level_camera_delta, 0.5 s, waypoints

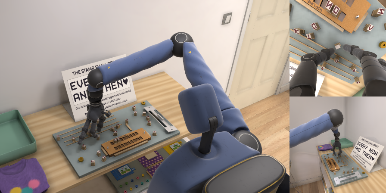R -181 1233 1335, 1 100 0, -46 0 -89, 73, tips 0 -20 177, 15 25 178, -15 126 155. Base. Camera 1310, 4 60 80, 100 -6 0

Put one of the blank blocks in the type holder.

R500521503500499501501t500500500i500500500m500500500 B500500500
